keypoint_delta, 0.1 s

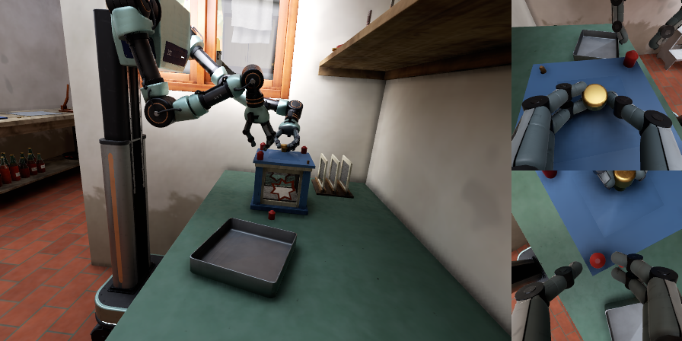R 28 179 946, 17 94 29, 86 0 -50, 37, tips 0 -27 146, 12 26 146, -12 27 147. L 127 199 1038, -22 55 -80, -96 0 27, 20, tips 0 18 144, 12 -20 146, -12 -17 145. Base. Camera 437, 2 28 96, 100 -7 0

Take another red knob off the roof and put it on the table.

R503513501507500496491500506t500503500i500497500m500496500 L499508501515501496486501505t500467480i500528487m500524489 B500500500
